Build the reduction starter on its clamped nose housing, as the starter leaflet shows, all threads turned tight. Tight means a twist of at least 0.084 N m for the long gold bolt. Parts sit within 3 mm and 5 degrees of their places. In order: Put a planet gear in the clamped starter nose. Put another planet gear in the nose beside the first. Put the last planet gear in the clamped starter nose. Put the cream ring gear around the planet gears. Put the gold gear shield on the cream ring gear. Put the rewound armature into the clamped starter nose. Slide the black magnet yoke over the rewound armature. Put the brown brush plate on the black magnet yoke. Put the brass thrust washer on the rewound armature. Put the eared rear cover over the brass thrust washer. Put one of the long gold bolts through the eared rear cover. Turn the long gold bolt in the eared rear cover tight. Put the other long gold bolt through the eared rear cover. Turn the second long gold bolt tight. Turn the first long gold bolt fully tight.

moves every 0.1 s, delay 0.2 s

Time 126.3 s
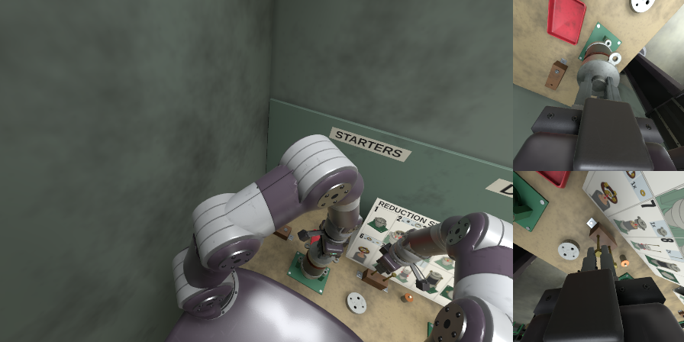C549 R610700308500600500590500544012e590581283 L554675315500600500489500401026e520557302

L499506500
hold
hold
R499489499 L499500499500500500516
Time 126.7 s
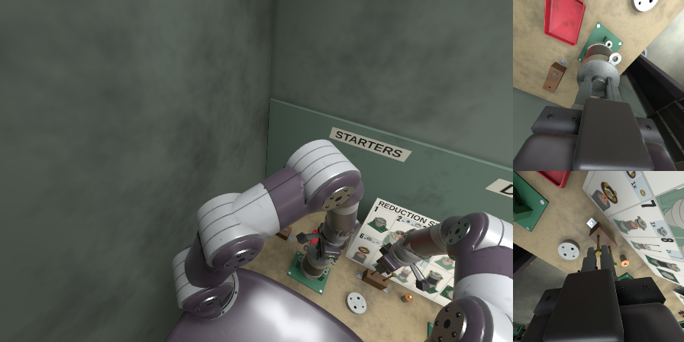C548 R611700308500600500590500544012e591581283 L554679316500600500489500401026e523561303

R499480499
R499475499
R498475499 L498497500
R497474500 L498488500
